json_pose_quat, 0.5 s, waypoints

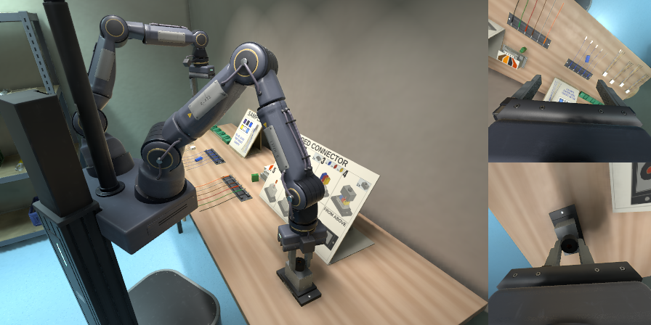R 116 -609 84, -1 0 -100, 75 -66 -1, 31. L 510 62 368, 0 0 -100, 0 100 0, 110. Base. Camera -399 -830 669, 71 54 -46, 59 -81 -4
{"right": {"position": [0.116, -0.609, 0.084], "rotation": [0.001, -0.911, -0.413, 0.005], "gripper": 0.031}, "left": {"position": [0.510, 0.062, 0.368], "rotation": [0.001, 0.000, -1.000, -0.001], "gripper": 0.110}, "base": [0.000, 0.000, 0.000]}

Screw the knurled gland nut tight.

{"right": {"position": [0.116, -0.609, 0.090], "rotation": [0.001, -0.918, -0.396, 0.000], "gripper": 0.056}, "left": {"rotation": [0.000, 0.000, -1.000, -0.001]}}
